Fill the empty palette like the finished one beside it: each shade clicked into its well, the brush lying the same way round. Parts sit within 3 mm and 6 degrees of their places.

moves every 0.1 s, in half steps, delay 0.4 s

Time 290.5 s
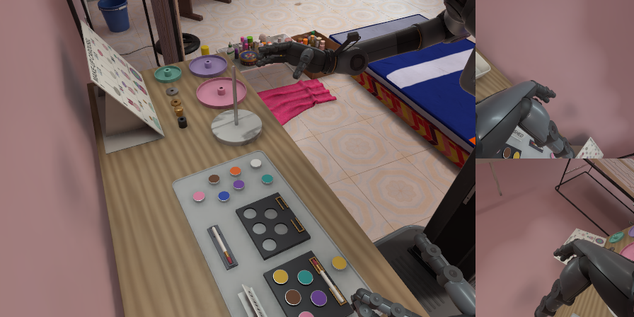C545 R523615451430496429430485570096t517487622i529606624m506607625r482607621e655616497 L548608307440493580580484558096t517513622i529394624m506393625r482393621e678635303

hold
Rm500498500
Rm500481499r501490501
Rm500456486r504458495
Ri500499500m500445464r505437468
Rm500458457r504448448
Rm500481469r501476454
Rr500496476
Rm500498493r500500492
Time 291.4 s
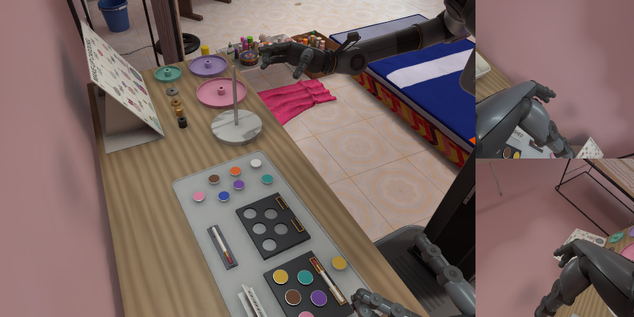C545 R523615451430496429430485570081t517487622i529606624m506563610r486564614e655616497 L548608307440493580580484558096t517513622i529394624m506393625r482393621e678635303

Ri500499501m500500495
R490500499501500497500t500506502i499489502
R475500500504500495500t500511502i498484502
R461502496510500490500t500512501i499486500
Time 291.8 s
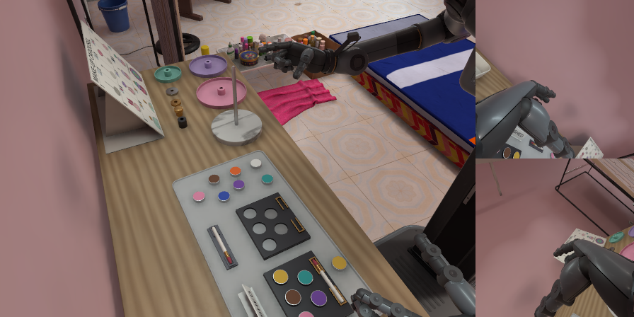C545 R523615451430496429430485570071t517487622i529605624m506544579r487540568e655616497 L548608307440493580580484558096t517513622i529394624m506393625r482393621e678635303

R458506491515500482500t500512500i499491499
R462512480520498475500t500510500i499491500e478610366
R469518474521498472500t500512500i499489500e464588378
R473524472522500469500t500512500i500495500e456552426
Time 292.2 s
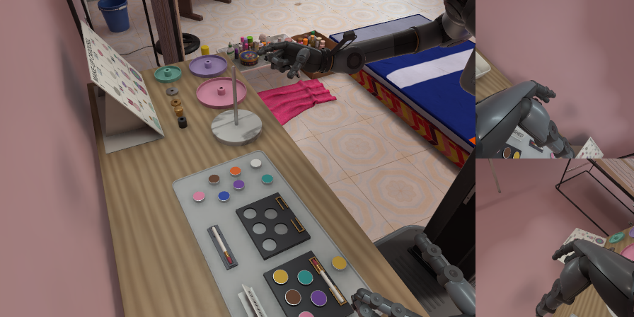C545 R518616451430501429430485569054t517497624i527590625m506544575r487540567e652622494 L548608307440493580580484558096t517513622i529394624m506393625r482393621e678635303

R475528472523500471500i500495500e455526472
R480532472523500471500t500504500i499493499m500500499r500500499e455514498
R485534469525500470500t501518497i498477495m500500497r500500498e455506514
R489536465525500470500t500501500i500501500m500499500r500501500e455504514
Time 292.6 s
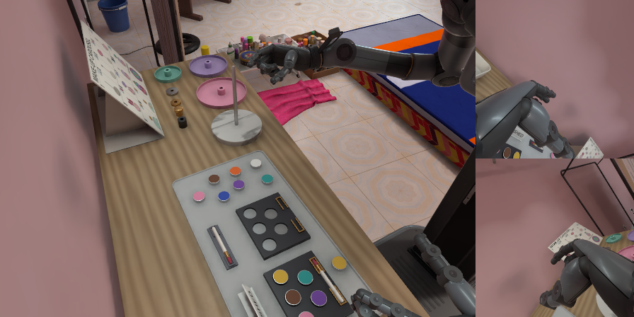C545 R511620445433525430426488566035t517511624i526579625m506544575r487540567e645640472 L548608306440493580580484558096t517513622i529394624m506393625r482393621e678635303

R492538461523498471500i501507501m500500501r500500501e454508503
R495542462523498471500r500500501
R499546462523498471500
R501542465520498475500e450486542
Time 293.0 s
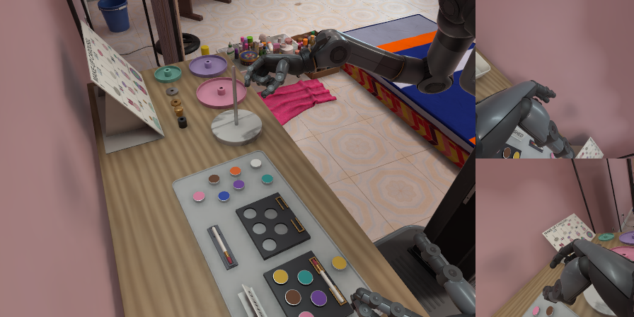C545 R508628439441550436424493564015t517523623i525565623m506544573r487540566e636642472 L548608307440493580580484558096t517513622i529394624m506393625r482393621e678635303

R503538469518498479500e439454596
R505538476515500482500e433438606
R508544477515500482500e429436586
R513558470518498479500e419438561
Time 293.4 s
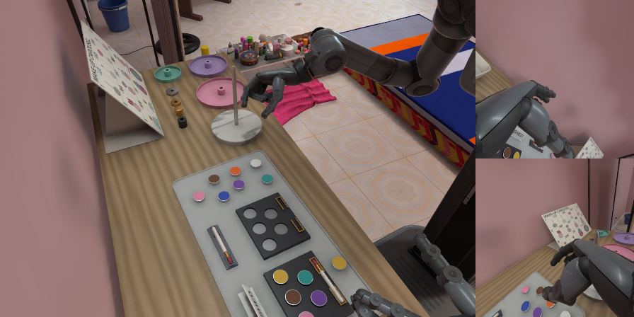C545 R508639430456572447422498562028t517516624i526577625m506544575r487540567e626642474 L548608306440493580580484558096t517513622i529394624m506393625r482393621e678635303

R517572465520498475500e418444539
R524586469520498475500e424450524
R526588476516498480500e437458514
R523580487510498485500e448460513
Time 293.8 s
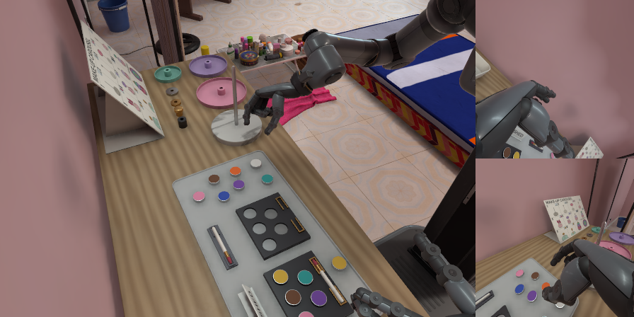C545 R510649425465582455422501562028t517516624i526577625m506544575r487540567e610629493 L548608307440493580580484558096t517513622i529394624m506393625r482393621e678635303

R516566496e458462512
R509546500e471470509
R504530500e478476505
R502516499e485486502
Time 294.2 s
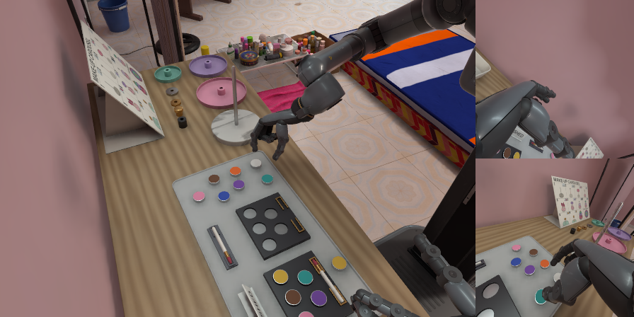C545 R516668420478591466422505562028t517516624i526577625m506544575r487540567e596619497 L548608307440493580580484558096t517513622i529394624m506393625r482393621e678635303

R502506499e493494499
R502502499
hold
hold
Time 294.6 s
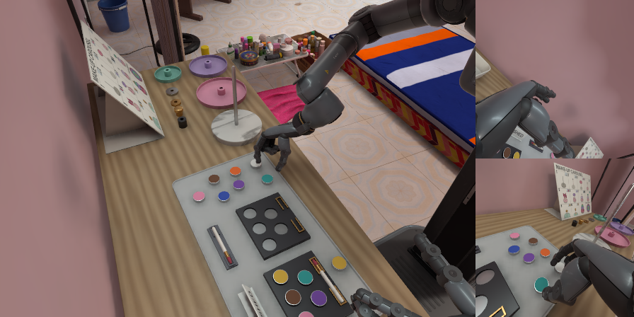C545 R517676420479592466422505562028t517516624i526577625m506544575r487540567e591614498 L548608307440493580580484558096t517513622i529394624m506393625r482393621e678635303

R499508494e488496495
R498518488e476492490
R495532482e460484486
R496542481500498500500e452478483
R496534489e460478486
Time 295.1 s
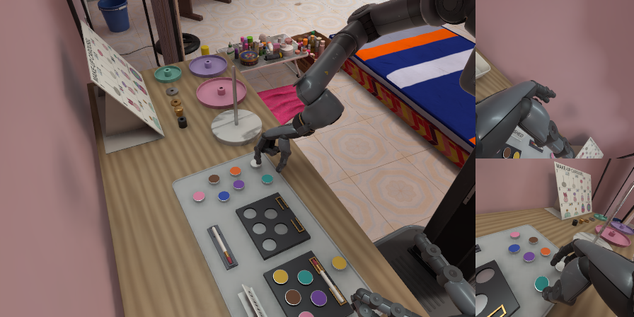C545 R517676420479592466422505562028t517516624i526577625m506544575r487540567e590614498 L548608307440493580580484558096t517513622i529394624m506393625r482393621e678635303

R498522497t500504500i500498500e475484491
R501512502t500510500i499492500e486490496
R501506502t500505500i500494500e495496498
R500502500t500506499m500500499r500500499
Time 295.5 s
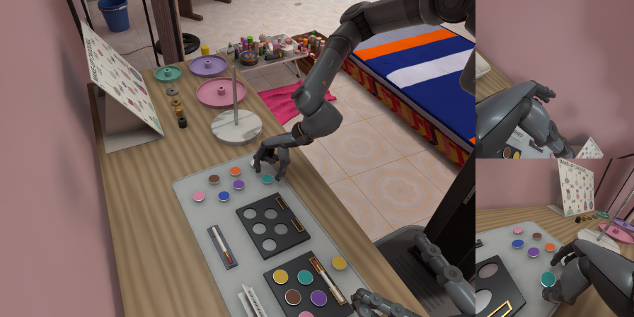C545 R517683417479592466421505561028t517516624i526577625m506544575r487540567e582610495 L548608307440493580580484558096t517513622i529394624m506393625r482393621e678635303

Rt500510498i499493498m500500497r500500497
Rt500512498i499491498
R500500500m500500497r500500497
R499490498t501511498m500500497r500500497
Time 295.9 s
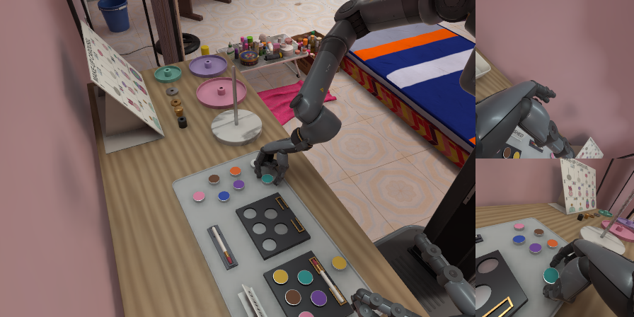C545 R517685416480592465421505561020t517521624i526571625m506544575r487540567e580608494 L548608307440493580580484558096t517513622i529394624m506393625r482393621e678635303

R500476491i499492498m500500497r500500497
R499464469500498500500t502506499i500495499m500500497r500500497
R500460443500494500500t502503500i500497500m500500497r500500497
R500468418500492500500m500500497r500501498
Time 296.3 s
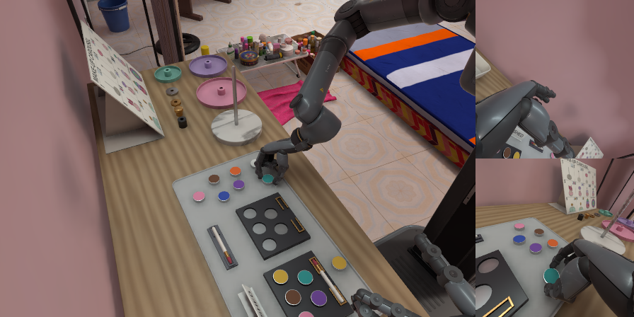C545 R517685416480592466421506561016t516524623i526569624m506544571r487540563e580608494 L548608307440493580580484558096t517513622i529394624m506393625r482393621e678635303

R499480404500492500500m500500499r500502499
R499490407500490500500t500504499r500501500
R498498423500492500500
R500508447500494500500e475508459
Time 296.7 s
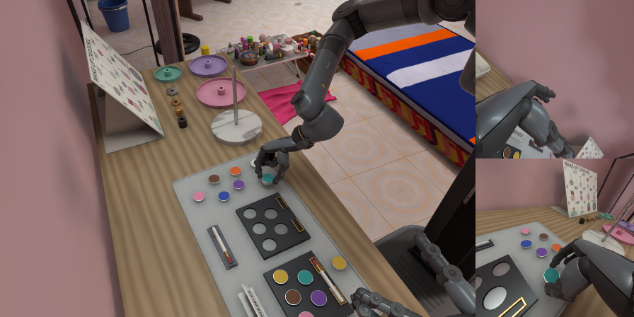C545 R517678408481592465419506559017t517524623i526570625m506544567r487540559e576610489 L548608307440493580580484558096t517513622i529394624m506393625r482393621e678635303

R500512468500496500500e478496473
R500512484e486494487
R500508496
hold
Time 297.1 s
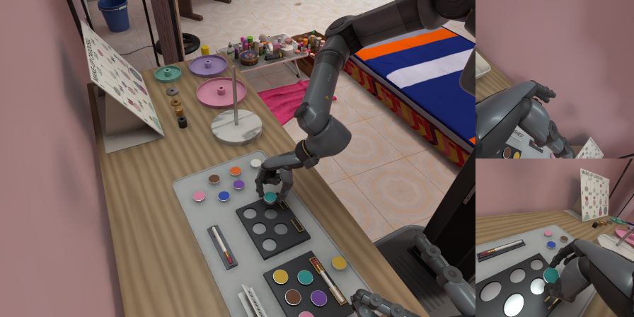C545 R517677390483592464416506554017t517524623i526570625m506544567r487541559e570615478 L548608307440493580580484558096t517513622i529394624m506393625r482393621e678635303

hold
hold
hold
R500508500e497496499
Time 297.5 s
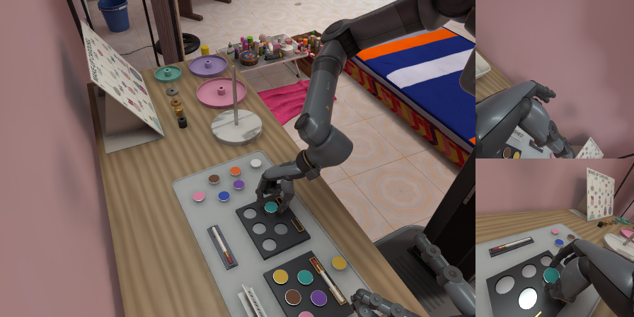C545 R517679387484592464415505553017t517524623i526570625m506544567r487541559e568615476 L548608307440493580580484558096t517513622i529394624m506393625r482393621e678635303

R500516500e492492498
R500518500e492492498
R500514500500498500500t501503500i500497499r500500501e494494497
R500510500t500501500i500499500e496496497
Rt500499500i500501500r500500499e497498499
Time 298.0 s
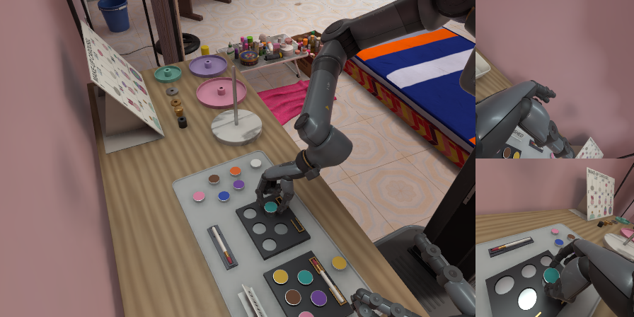C545 R517680387483592464415506553017t517524623i526570625m506544567r487541559e567614475 L548608307440493580580484558096t517513622i529394624m506393625r482393621e678635303

R503504501t500499500i500502500r500500499
R502502499t500498500i500502500
R502490499498500497500t499497500i500502500
R503478498495500491500t499495500i500503500
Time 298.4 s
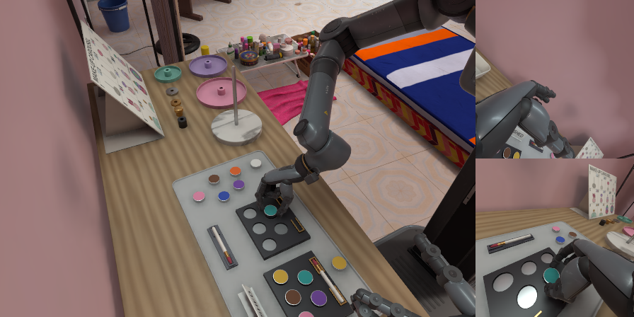C545 R517683387484592464415505552018t517524623i526571625m506544567r487541560e566613475 L548608307440493580580484558096t517513622i529394624m506393625r482393621e678635303

R513474495495500487500t500496500m500500502r500499503
R526480490494500485500m500500505r500499505
R528494489496500489500m500500506r500499506
R523508492m500500505
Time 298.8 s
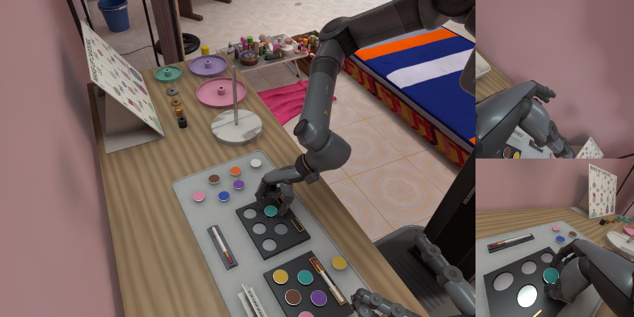C545 R517681387485592463415508552020t517522623i526573625m506544567r487541559e566612476 L548608307440493580580484558096t517513622i529394624m506393625r482393621e678635303

R513520495499500498500m500500503r500500503
R506528499m500500502
R503534501
R503546501
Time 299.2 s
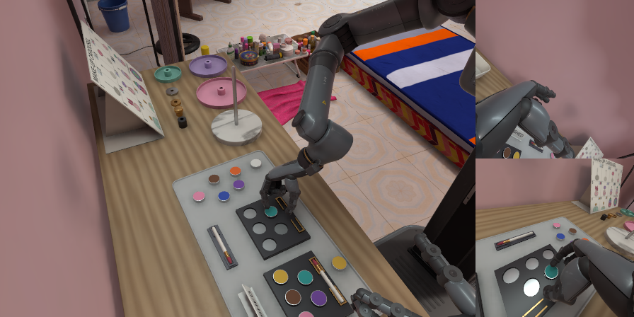C545 R522679385493591460416517552025t517519623i526575625m506544572r487540564e566611476 L548608307440493580580484558096t517513622i529394624m506393625r482393621e678635303

R504544500
Ri500504502
R509542500i500505502
Ri500506503
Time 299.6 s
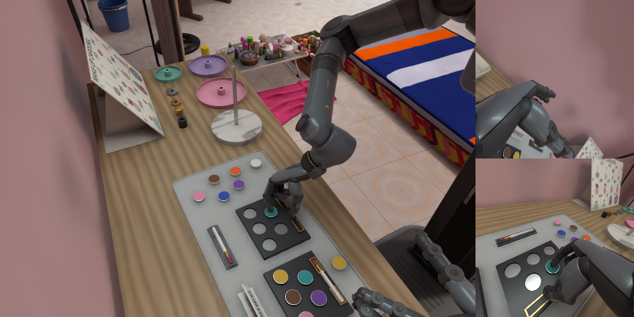C545 R523681384491591459416515552023t517519623i526572624m506544575r487540566e567613475 L549608307440493580580485558096t517513622i529394624m506393625r482393621e678635303

R508536498i501507503 L494502497
R508512498i501508503
R504484503t500497500i501511502 L492504498
R483472519502506495500i501509501
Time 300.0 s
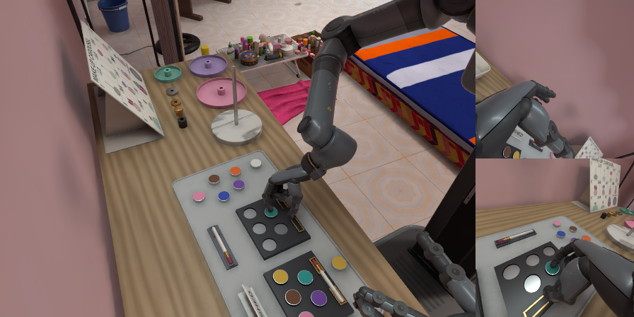C545 R522681385489591459416513552022t517518623i526571623m506544575r487540566e567613476 L549608307440493580580485558096t517513622i529394624m506393625r482393621e678635303

R463464537501512502500i500504500
R451474557503516505500i500498499
R440484570503516505500i500496499 L502498503
R431494573503516505500i500496499
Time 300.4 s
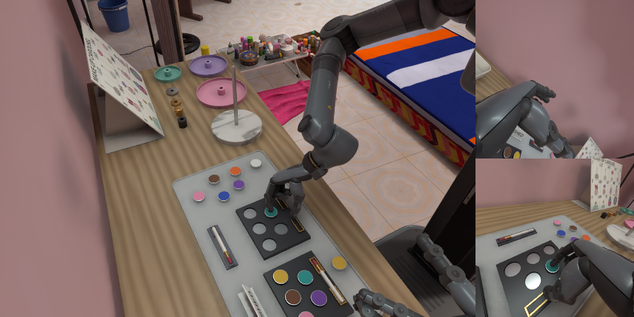C545 R523679385492591460416516552028t517517623i526579626m506544575r487540566e566611477 L548609306440493580580484559096t517513622i529394624m506393625r482393621e679635303

R430500571502514508500
R438502562502514508500i500499500e509492516 L499500498
R451504552503512505500
R469508538503510505500
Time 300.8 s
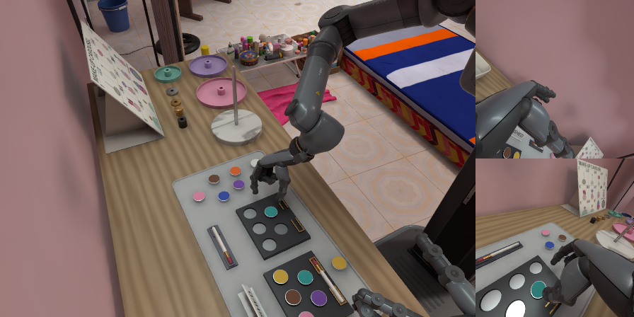C545 R509674399483592463423511563029t517516623i526578625m506544575r487540566e566605482 L548608307440493580580484558096t517513622i529394624m506393625r482393621e679635303

R479510523503508505500
R490510510502506503500
R495506503
R500504500
